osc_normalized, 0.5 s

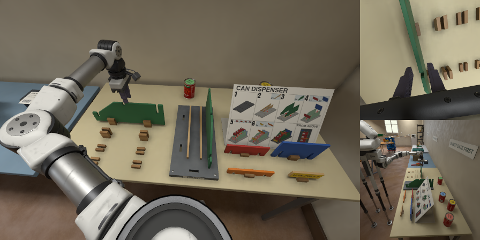R 818 193 194, 1 -1 -100, -98 18 -1, 30. Base. Head -5 48. Camera 248 -7 651, 67 -6 -74, -9 -100 0

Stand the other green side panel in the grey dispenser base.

[0.009, -0.020, -0.288, 0.020, -0.001, 0.001, 0.46, 0.000, 0.000, 0.000, 0.000, 0.000]
